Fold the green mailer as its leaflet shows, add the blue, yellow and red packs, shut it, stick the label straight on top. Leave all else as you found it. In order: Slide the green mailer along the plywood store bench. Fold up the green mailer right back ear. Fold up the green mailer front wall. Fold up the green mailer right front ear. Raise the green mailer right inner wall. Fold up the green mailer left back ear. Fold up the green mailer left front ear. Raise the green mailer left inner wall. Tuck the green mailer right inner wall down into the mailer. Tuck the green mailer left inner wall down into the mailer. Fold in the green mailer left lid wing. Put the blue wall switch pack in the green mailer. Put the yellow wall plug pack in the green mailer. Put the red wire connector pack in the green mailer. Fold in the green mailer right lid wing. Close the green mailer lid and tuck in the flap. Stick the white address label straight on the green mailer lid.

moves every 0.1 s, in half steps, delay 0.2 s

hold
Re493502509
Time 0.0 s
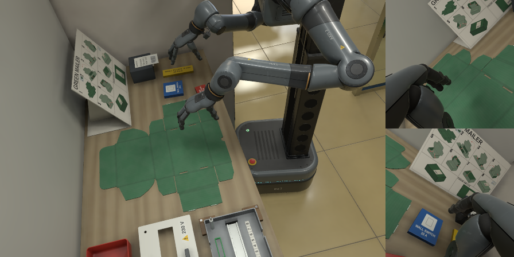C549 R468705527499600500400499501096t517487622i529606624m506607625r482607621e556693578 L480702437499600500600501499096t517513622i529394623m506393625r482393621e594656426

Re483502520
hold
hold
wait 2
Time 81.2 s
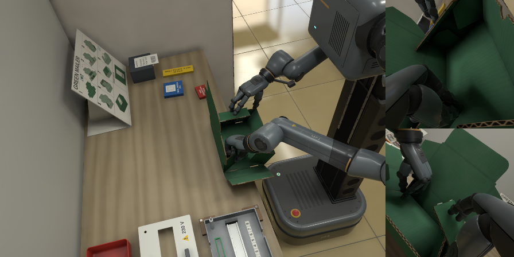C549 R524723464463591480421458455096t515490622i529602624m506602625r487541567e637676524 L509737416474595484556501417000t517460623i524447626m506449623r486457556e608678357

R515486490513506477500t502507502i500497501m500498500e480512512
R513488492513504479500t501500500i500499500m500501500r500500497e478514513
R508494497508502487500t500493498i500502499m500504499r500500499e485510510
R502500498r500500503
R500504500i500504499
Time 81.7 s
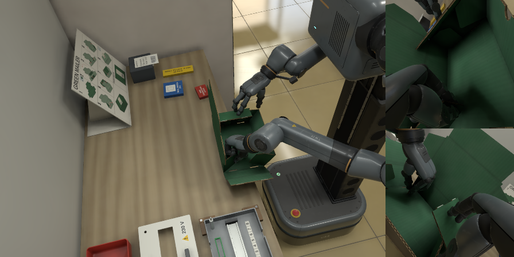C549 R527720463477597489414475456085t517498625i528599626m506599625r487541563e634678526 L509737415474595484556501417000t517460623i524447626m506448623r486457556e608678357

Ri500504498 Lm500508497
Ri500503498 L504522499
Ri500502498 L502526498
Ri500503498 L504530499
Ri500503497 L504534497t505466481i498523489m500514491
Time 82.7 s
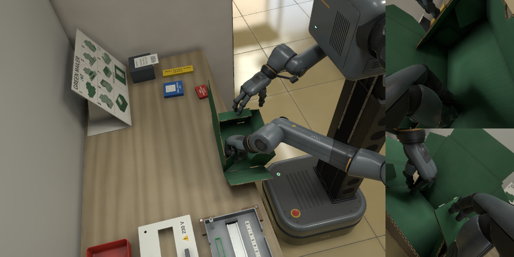C549 R528720463478597489414476456095t516492623i529604622m506602624r487541566e633678526 L509737416473595484556502417000t517461623i524447626m506449623r486457556e608678357

Rt500498500i500499502m500501500
R501502496500502498500t501497499i500500502m500503500e497502504
R503502494i500500501e497502506
R503502492503502496500e497500504
R505502493503504496500t500499500m500501500e496500503
R505504493e497502506
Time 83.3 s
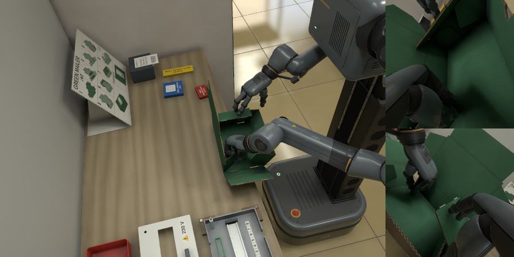C549 R529720462479597489413476457096t517490622i529606624m506605624r487541566e633678527 L509737416473595484556502417000t517461623i524447626m506449623r486457556e608678357

R503506492500502500500i500498501e499500510
R501514494495502509500e506490513
R499522496491500519500i500496501e521482507
R499526496491500525500e529478492
R499526496491500521500e529480480
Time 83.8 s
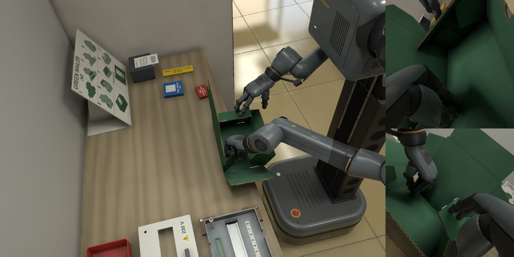C549 R530721461474596488413471460096t517489622i529606623m506605624r487541566e634677529 L508737416474595484556502417000t517461623i524447626m506449623r486457556e608678357

R499520494495498509500e516490484
R499512496i499495502e503498496
Re497502504
R499508496502498498500i499494502
R497508496i499492502
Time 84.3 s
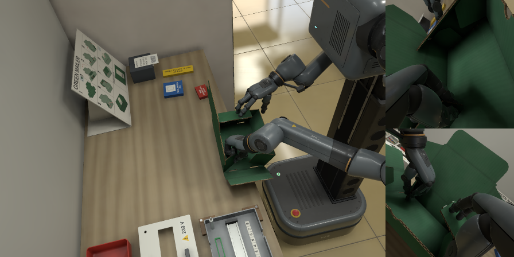C549 R530724461462591482417458463096t517489622i529607623m506605624r487541566e640673525 L509737416474595484556502417000t517461623i524447626m506449623r486457556e608678357

Ri499492502
Rt500502500i499489503m500497500
R497504496500498502500t500507501i499487502m500492500e499502504
R497500494499498504500t500510501i498483502m500488500e503498496
R495500493t500513501m500488500e495502505
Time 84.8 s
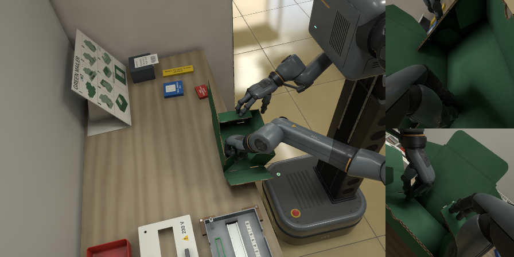C549 R530724460461590482418457463096t517489623i529606623m506605624r487541566e640673525 L509737416474595484556502417000t517461623i524447626m506449623r486457556e608678357

R493504495t500502500m500493500e483510522
R490504497t500512502i500495501r500500499e478514527
R492504499503500496500t501526501i499489502m500492500r500500497e481514524
R490504497503500494500t502540498i499483502m500486499e482512518
R488504496i499484501r500500497
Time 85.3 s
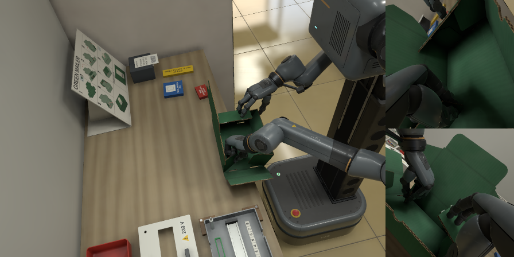C549 R529723459459589481419455462077t517499624i528593625m506591624r487541566e639674526 L509737416473595484556502417000t517461623i524447626m506449623r486457556e608678357

R488504496503500496500t502531489i498475495m500481495r500500497
R490506497t501518492i498478495m500484497
R490504497t500510495i499482496m500486498r500500497
R488506496t499497501i500495500m500497502
R486506496500500498500t499491503i500501501m500503503r500501497
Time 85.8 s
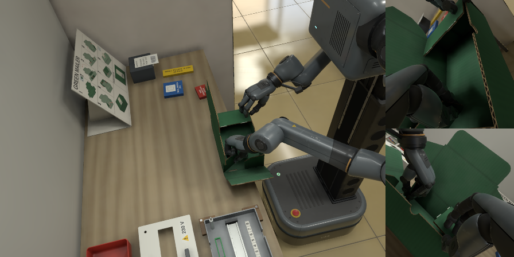C549 R528723459462591483418458462012t518540619i526569623m506568621r487541562e635676529 L509737416473595484556502417000t516461623i524447626m506449623r486457556e608678357

R486508496t499489503i500504501m500506502 L504536497
R486510496503500496500
R488510496t499497501i500504501m500505502
R490508499t500500501i500498501m500500502r500500501
Rt500500501r500500503
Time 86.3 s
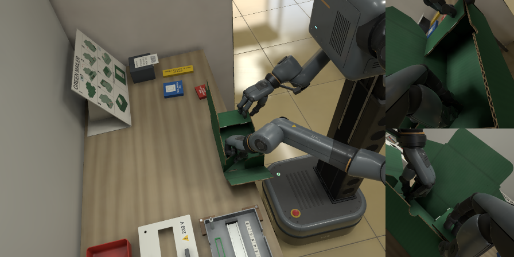C549 R527724458463591483417459462021t517530622i525567624m506566622r487542558e633678529 L509737416473595484556502417000t516461623i524447626m506449623r486457556e608678357

Ri500498500
Rr500499503
Rt499500500r500499503
R494512499503498490500m500499500r500499503
R494518499508498483500
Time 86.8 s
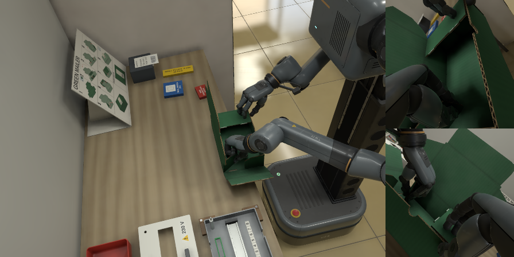C549 R526724458463591483417459462023t517527624i525567624m506568624r487541562e632678529 L509737416473595484556502417000t517461623i524447626m506449623r486457556e608678357

R494522499511498477500r500500502
R494522497511496477500
R494520499511498475500
R492516503512500473500
R491514505512500471500t500491500i501507500m500505501
